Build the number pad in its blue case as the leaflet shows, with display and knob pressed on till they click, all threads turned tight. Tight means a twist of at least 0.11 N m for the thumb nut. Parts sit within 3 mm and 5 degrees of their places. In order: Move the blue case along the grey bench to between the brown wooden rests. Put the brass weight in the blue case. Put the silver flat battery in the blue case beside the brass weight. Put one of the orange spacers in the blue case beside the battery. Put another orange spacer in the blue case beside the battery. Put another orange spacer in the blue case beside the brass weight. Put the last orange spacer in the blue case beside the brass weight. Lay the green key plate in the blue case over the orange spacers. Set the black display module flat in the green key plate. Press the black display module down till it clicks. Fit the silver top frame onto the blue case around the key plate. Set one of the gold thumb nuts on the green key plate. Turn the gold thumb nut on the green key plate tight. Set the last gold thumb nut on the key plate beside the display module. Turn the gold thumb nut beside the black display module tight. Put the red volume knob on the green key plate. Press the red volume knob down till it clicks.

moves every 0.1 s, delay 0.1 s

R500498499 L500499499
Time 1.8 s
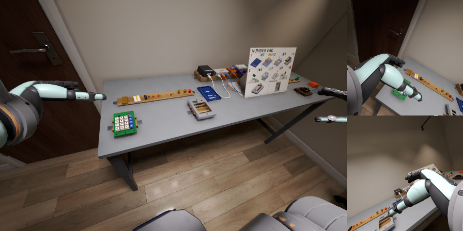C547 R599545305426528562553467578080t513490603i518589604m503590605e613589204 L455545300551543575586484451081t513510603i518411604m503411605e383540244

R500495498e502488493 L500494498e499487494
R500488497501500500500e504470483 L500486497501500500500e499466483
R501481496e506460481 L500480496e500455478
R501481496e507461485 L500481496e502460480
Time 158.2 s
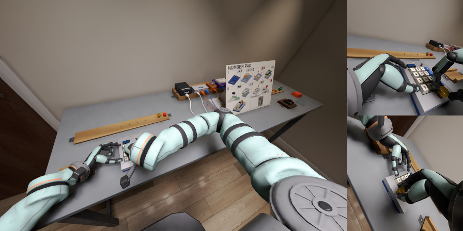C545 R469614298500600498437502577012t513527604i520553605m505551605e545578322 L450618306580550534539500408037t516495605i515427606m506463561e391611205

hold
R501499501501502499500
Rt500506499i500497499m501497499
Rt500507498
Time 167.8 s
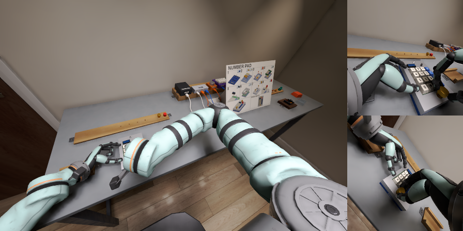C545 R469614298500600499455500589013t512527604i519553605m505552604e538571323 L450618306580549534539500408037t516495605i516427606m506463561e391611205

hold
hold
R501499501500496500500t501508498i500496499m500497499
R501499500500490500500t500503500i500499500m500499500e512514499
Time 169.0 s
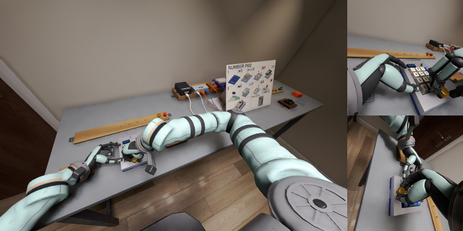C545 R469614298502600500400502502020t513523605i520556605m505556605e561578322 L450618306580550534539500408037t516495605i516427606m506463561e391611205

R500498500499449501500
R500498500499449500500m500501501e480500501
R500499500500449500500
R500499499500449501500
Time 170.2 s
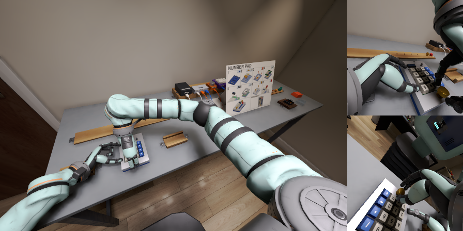C545 R469614298500600499532499405023t513522605i520557605m505557606e530571321 L450618306580549534539500408037t516495605i516427606m506463561e391611205

hold
hold
R501499500500501500500t500505500i500496500m500495500
R501499500500502500500
R501499499500503500500t500505500i500496500
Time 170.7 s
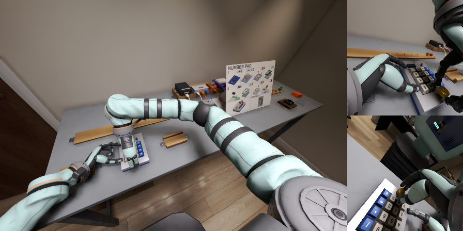C545 R469614298500600500531500405019t513523605i520555605m505555606e530571321 L450618306580549534539500408037t516495605i516427606m506463561e391611205

R501499499500505500500t500504499i500499500m500498499
R501499500500513500500t501508498i500498499m500497498
R501499500500524500500t501511497i500497499m500495498
R501499500500537500500
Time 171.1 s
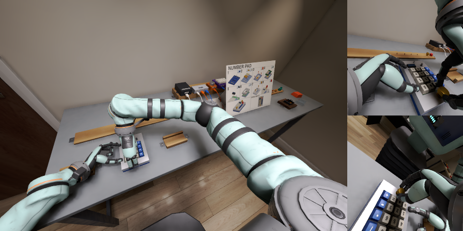C545 R469614298501600500510500400014t512526604i520553605m505553605e536573322 L450618306580549534539500408037t516495605i516427606m506463561e391611205

R501499499500547500500t502511497i499496499m500494498
R502499499500551500500t502511497i499495499e541514501
R501499500500552500500t502512496
R501499500500553500500m499494498
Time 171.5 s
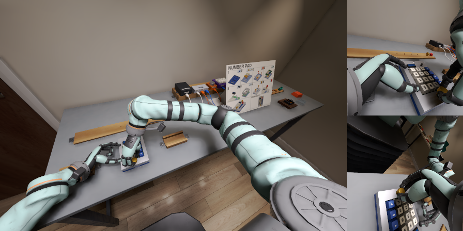C545 R469614298501600500439501421013t512527604i520552605m506552605e552577322 L450618306580549534539500408037t516495605i516427606m506463561e391611204

R501499500500552500500e530501498
R501499499500552500500
R501499499500553500500
R501499499500552501500e499503499
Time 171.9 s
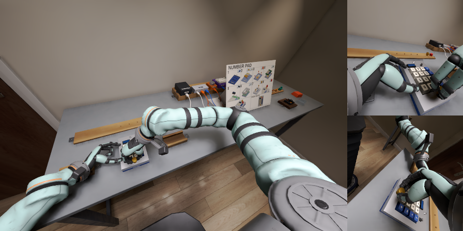C545 R469614298502600500401501488012t513527604i520553605m505552605e561576322 L450618306580550534539500408037t516495605i516427606m506463561e391611205

R500499500501552500500
R500499500501553500500
R500499500501553500500
R500499500501553499500
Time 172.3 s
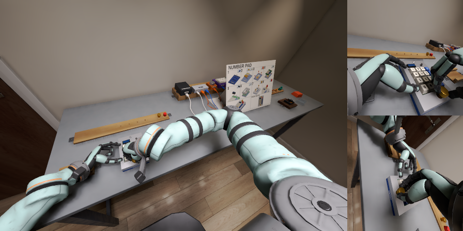C545 R469614298500600499422501563012t513527604i520553605m505552605e551576323 L450618306580550534539500408037t516495605i516427606m506463561e391611205

R500499500501549499500
R500498501501530500500
R501498501e489495498
hold
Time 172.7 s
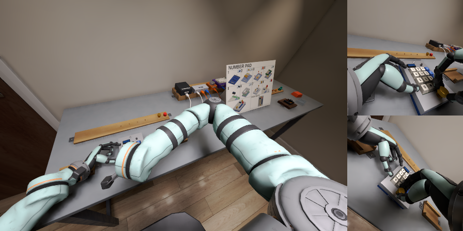C545 R469614298500600500459500591012t513527604i520552605m505551605e537570323 L451618306580549534539500408037t516495605i516427606m506463561e391611205

hold
R501499500500496500500t501509498i499496499m500497499
R501499500500490500500t500503499i500499499m500499499
R501499500500480500500t500499500i500501500m500501500
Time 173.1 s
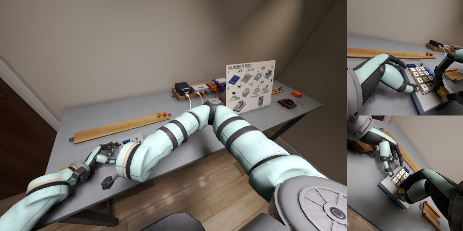C545 R469614298500600500455500589013t513526604i520552605m505551605e538571323 L450618306580549534539500408037t516495605i516427606m506463561e391611205

R501499500500470500500i500501500m500502500
R501499500500460500500t500498500i500502500m500502500
R501499500500453500500t499498500i500503500m500503500
R501499500499450500500t500497500i500503500m500503500
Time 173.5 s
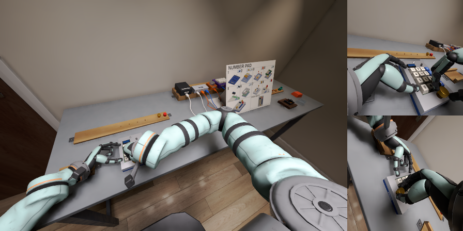C545 R469614298501600500417501556017t513524604i520554605m505553605e550578322 L450618306580550534539500408037t516495605i516427606m506463561e391611205

R501499500499449500500m500503500
R500499500499449501500t500499500
R500499500499449501500t500499500e502498500
R500498500499449501500
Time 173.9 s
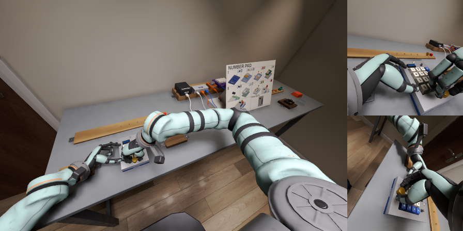C545 R469614298501600500404501473022t513522604i520557605m505557605e561577322 L450618306580550534539500408037t516495605i516427606m506463561e391611205

R500499499499449500500
R499499499499449500500e471501502
R500498500500449500500
R500498499500449501500
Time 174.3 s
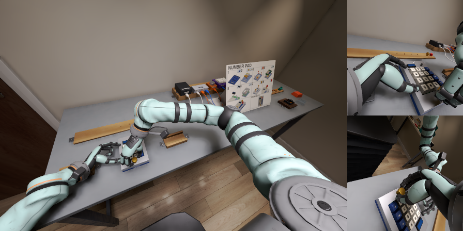C545 R469614298501600500450500413022t513522604i520557605m505557605e550576323 L450618306580550534539500408037t516495605i516427606m506463561e391611205

R500498499500449500500m501500500
R501499499500449500500
R501499499500453500500
R500499500501471500500
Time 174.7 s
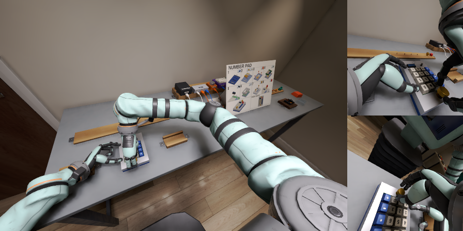C545 R469614298500600499523499403022t513522604i520557605m506557605e533571321 L450618306580550534539500408037t516495605i516427606m506463561e391611205

R500499500501490499500
hold
hold
hold
hold
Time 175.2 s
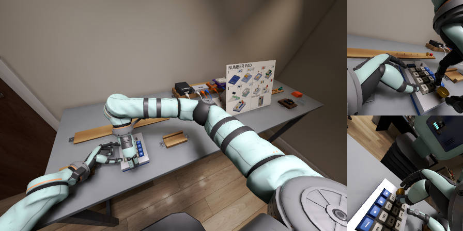C545 R469614298501600500532500405022t513522604i520557605m506557605e530570321 L450618306580550534539500408037t516495605i516427606m506463561e391611205

R501499500500501500500t500505500i500495500m500495500
R501499500500502500500
R501499499500503500500
R501499499500505500500t500503499
R501499500500513500500t500508498i499498499m499497499
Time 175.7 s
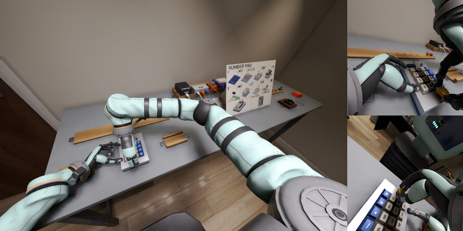C545 R469614298501600500528500404015t513525605i520552605m506553605e531570321 L450618306580549534539500408037t516495605i516427606m506463561e391611205

R501499500500523500500t501512496i499496498m499495497
R501499500500537500500
R501499500500547500500t502512497i499495499m500494498
R501498499501551500500
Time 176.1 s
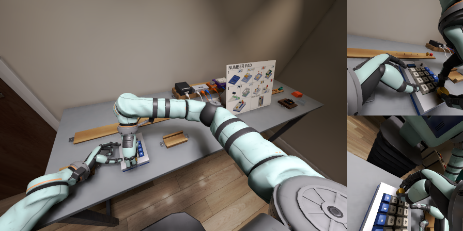C545 R469614298501600500494500400013t513526604i520552605m505552605e539573322 L451618306580549534539500408037t516495605i516427606m506463561e391611204

R501498499501552501500e540509499
R501499500500552501500
R501499500500552500500
R501499500500552500500e521498498
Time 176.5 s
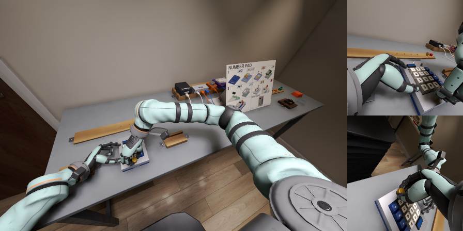C545 R469614298501600500425501434012t513527604i520552605m505552605e556576322 L450618306580550534539500408037t516495605i516427606m506463561e391611204

R501499499500552500500t501509497m500495498
R501499500500553500500t501508497
R500500500501553500500t501507498i499496499m500496498e485505501
R500499500501552500500t501508498m500495498
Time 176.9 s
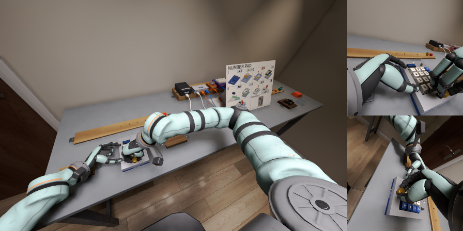C545 R469614298501600499400501508013t513527604i520552605m506553605e561575322 L450618306580550534539500408037t516495605i516427606m506463561e391611205

R500499500501553500500t501510497i499494498m499494498
R501499500501553499500
R501499500502549499500
R500499501502530499500
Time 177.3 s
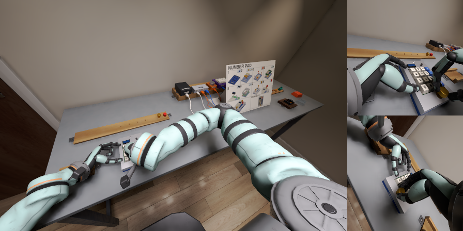C545 R469614298500600498444501583012t513527604i520552605m505552605e540571323 L450618306580549534539500408037t516495605i516427606m506463561e391611205

R500498501
hold
hold
R501499500500496500500t500509498i499496499m500497499
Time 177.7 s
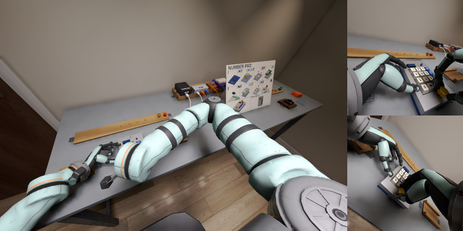C545 R469614298500600500459501591012t513526604i520552605m505551605e537569323 L450618306580549534539500408037t517495605i516427606m506463561e391611205

R501499500500490500500t500503500i500499500m500499500
R501499500500480500500t500499500i500501500m500501500
R501499500500470500500t500499500i500501500m500501500
R501499499500461500500t500498500i500502500m500502500
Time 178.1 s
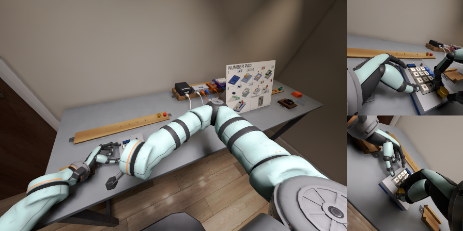C545 R469614298501600500444501583014t513525605i520552605m505552605e542573323 L450618306580549534539500408037t517495605i516427606m506463561e391611205

R501499499500453500500t500498500i500502500m500503500
R501499499499449501500t500497500i500503500m500503500
R501499499499449501500t500498500
R501499500499449501500i500501500
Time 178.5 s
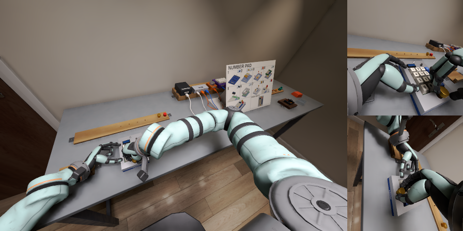C545 R469614297502600500402502521020t513523605i520556605m505555605e560576322 L450618306580550534539500408037t516495605i516427606m506463561e391611205

R500499500499449501500m500501500e503498500
R500498500499449501500
R501498500499449501500
R501498500500449500500t499500500i500501500e472502502
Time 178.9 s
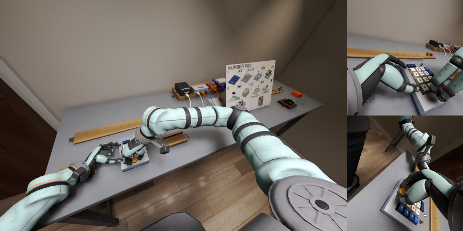C545 R469614297501600500411501455021t513522605i520556605m505556605e560576322 L450618306580550534539500408037t516495605i516427606m506463561e391611205

R500499500500449500500m501501500
R500499500500449500500
R501499500500449500500
R501499500500449500500
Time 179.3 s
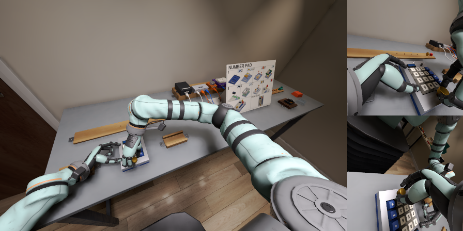C545 R470614298500600500468500405022t513522605i520557605m505557606e546575323 L450618306580550534539500408037t516495605i516427606m506463561e391610204

R501499500500453500500
R500499500501470500500
hold
hold
